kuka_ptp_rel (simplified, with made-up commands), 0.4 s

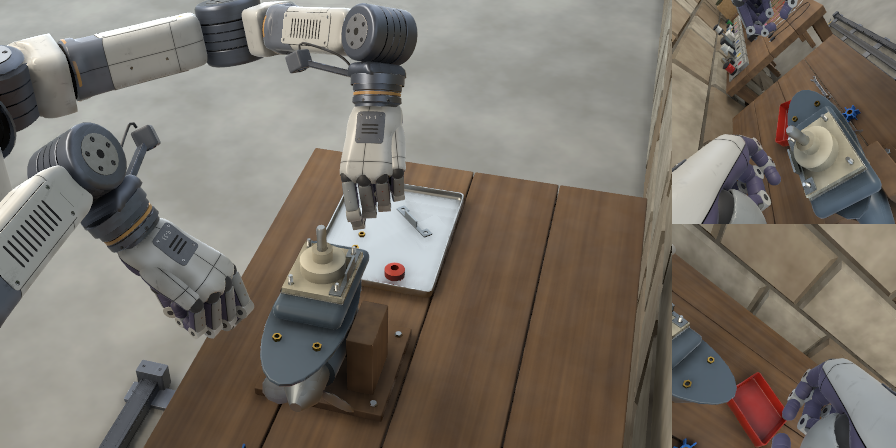R joints 117 39 -92 125 -101 91 -89, 462 -103 289, -1 0 -100, 99 -10 -1, 5, tips 17 33 106, 18 61 108, 6 44 74, -10 40 66, -21 39 60. L joints 89 41 -70 81 111 -82 -49, 586 159 257, 7 2 -100, -1 100 2, 25, tips 16 -19 107, 16 -75 108, 7 -44 74, -10 -40 66, -21 -39 60. Torso joints 608. Base. Camera 767 -799 1012, -18 76 -62, 98 20 -3

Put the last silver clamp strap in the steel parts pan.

R: PTP_REL {A1 0.11, A2 -0.16, A3 0.06, A4 -0.10, A5 0.13, A6 0.09, A7 0.03}
R: GRIP(4.8)
L: PTP_REL {A1 -1.58, A2 -7.59, A3 0.28, A4 -3.93, A5 1.13, A6 -1.32, A7 -0.90}
